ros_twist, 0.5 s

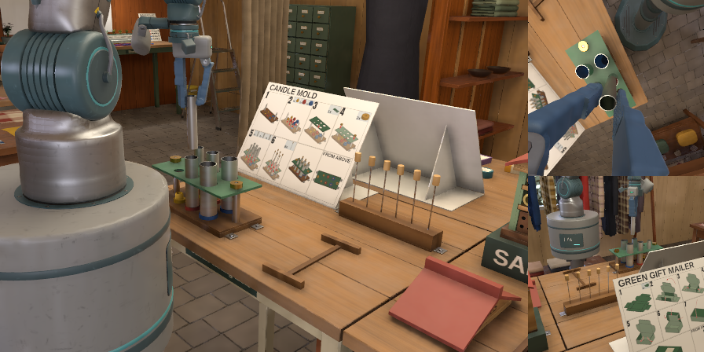R 275 376 287, 0 -1 -100, -94 35 -1, 23. Base. Camera 60 -791 522, 31 89 -33, 95 -32 3

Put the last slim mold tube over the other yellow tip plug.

twist: {linear: {x: -0.038, y: 0.114, z: -0.103}, angular: {x: 0.00, y: 0.00, z: 0.00}}
gripper: {position: 0.000}
cmd_vel: {linear: {x: 0.000, y: 0.000}, angular: {z: 0.000}}
